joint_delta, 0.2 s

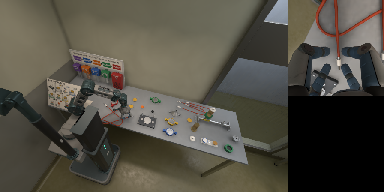R joints 85 76 28 97 -1 52 -59, -322 -308 74, -4 -3 -100, -19 -98 3, 44, tips 0 -31 158, 31 0 157, 0 31 157, -31 0 157. Torso joints 593. Base. Camera -623 354 1183, 13 -65 -75, -96 -27 6

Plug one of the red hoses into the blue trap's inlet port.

R503485543492499466488499t500499500i501500500m500501500r499500500 B500500500
